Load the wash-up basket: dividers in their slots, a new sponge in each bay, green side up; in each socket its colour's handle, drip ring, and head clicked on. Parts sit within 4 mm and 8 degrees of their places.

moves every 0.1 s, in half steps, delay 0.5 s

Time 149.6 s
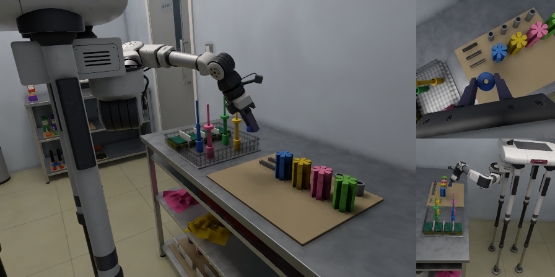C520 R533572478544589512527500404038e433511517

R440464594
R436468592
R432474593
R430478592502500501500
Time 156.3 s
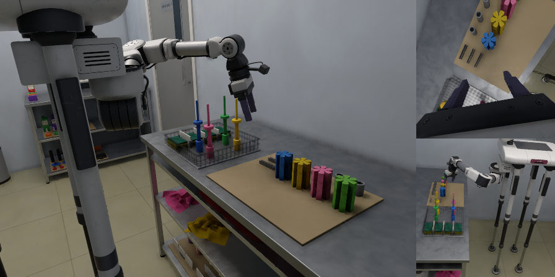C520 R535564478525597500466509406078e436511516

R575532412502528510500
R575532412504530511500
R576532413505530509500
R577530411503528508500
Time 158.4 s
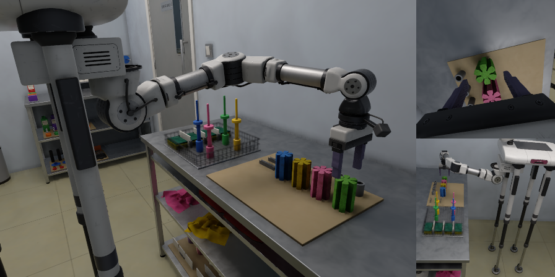C520 R587589419500600501414500449078e518523476

R500536500500500500463
R500520500
R502508501
hold
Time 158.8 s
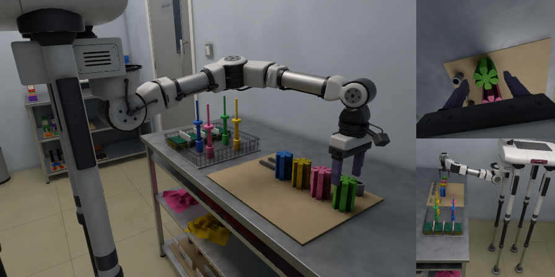C520 R587596420499600502414500449078e518526476

R500500500
hold
hold
hold
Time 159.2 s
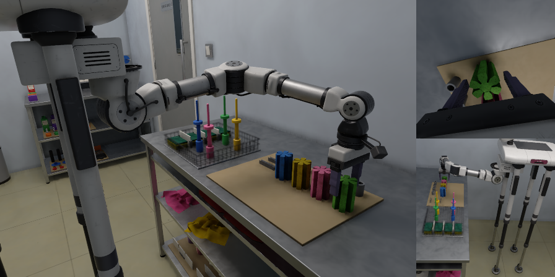C520 R587602420498600502414499449077e519529476

R500478500
R500454500
R500420500
R497402501
R495388507
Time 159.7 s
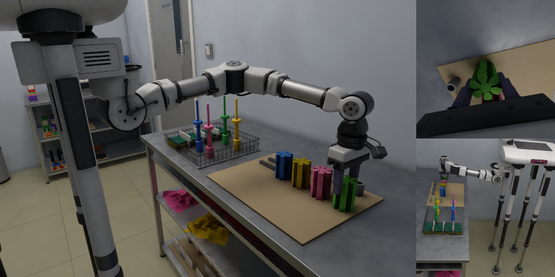C520 R587602420499600502414500449054e519529476

R488390517
R474406541
R457430564
R445452587
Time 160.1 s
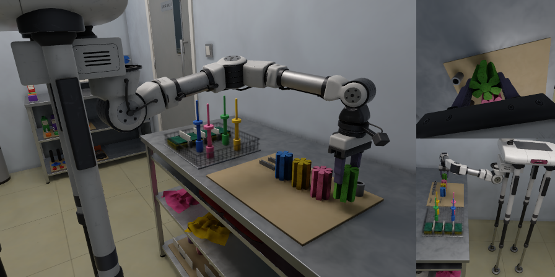C520 R587592420499600502414500449054e518525476

R440466594
R439472596
R439474596
R439474596
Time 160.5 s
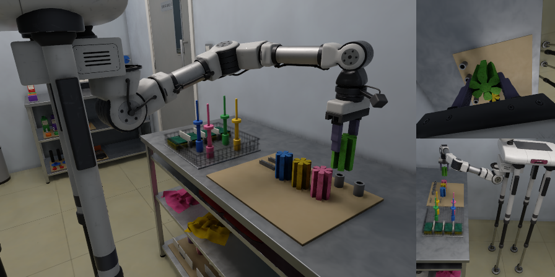C520 R583571425499600502414500449054e514515478

R439474596
R439472596
R439472596
R439472596
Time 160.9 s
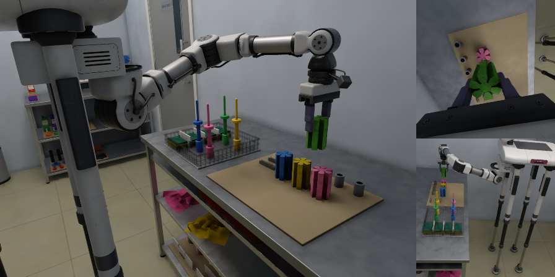C520 R572564444499600501414500449054e500510493

R439474596
R439474596
R439472596
R440472594
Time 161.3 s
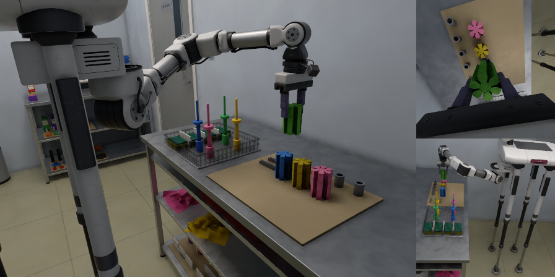C520 R559558463499600501414500449054e483507504

R439472596
R439474596498500499500
R439474596
R439476596
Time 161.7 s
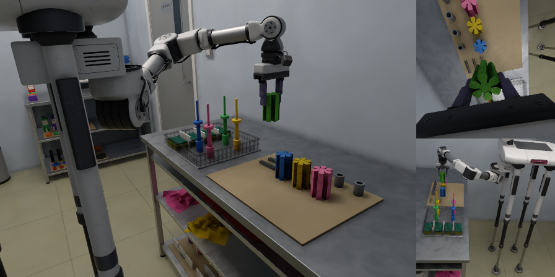C520 R547553482499600501414500449054e466507511

R439476596
R437478597
R437480597
R439484598
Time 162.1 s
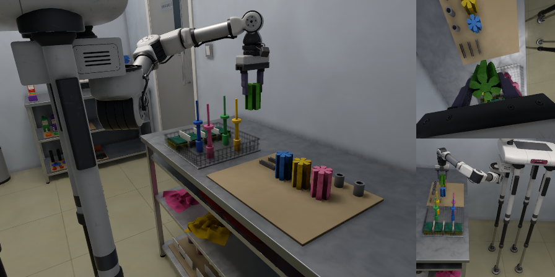C520 R537548499499600501414500449054e450507515

R439486596
R441488592
R447490584
R459494565
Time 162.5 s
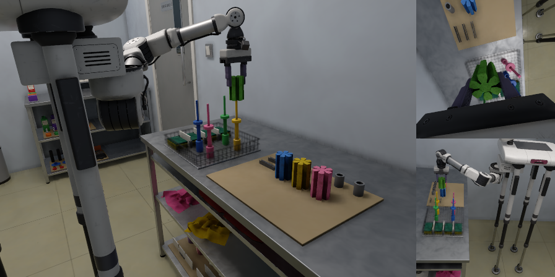C520 R524543518499600500414499449054e438509516

R471500546
R483508525
R493516512
R498514506
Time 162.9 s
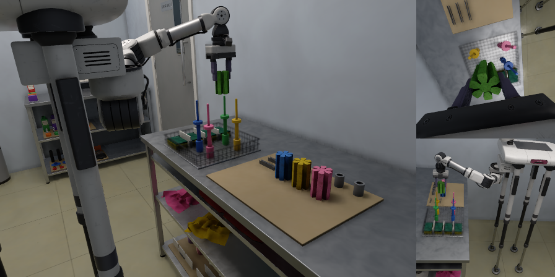C520 R512540537499600500414499449054e429510516

hold
hold
hold
hold
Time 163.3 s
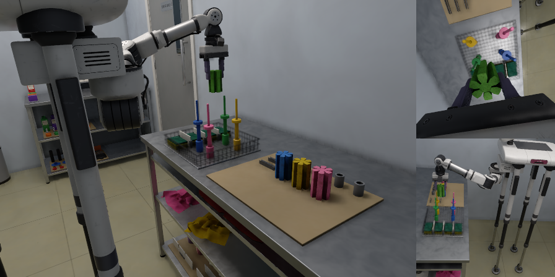C520 R505540547499600500414499449054e427511515

R517500507
R530502515502498501500
R543504521
R543506521
R532512516503500499500
R518518510
